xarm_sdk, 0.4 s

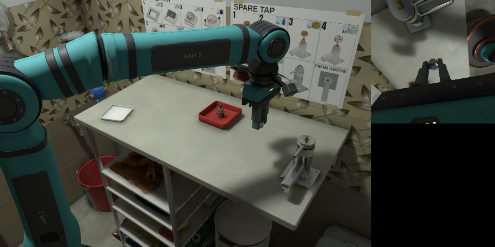R 445 -446 149, 0 0 -100, -92 39 0, 23. Camera -261 -525 629, 76 32 -56, 34 -94 -7
arm.set_servo_cartesian([444.7, -445.9, 149.1, -179.9, 0.3, -113.2])
arm.set_gripper_position(180)

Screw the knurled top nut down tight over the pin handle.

arm.set_servo_cartesian([429.7, -551.6, 164.3, -180.0, -0.1, -95.7])
arm.set_gripper_position(0)
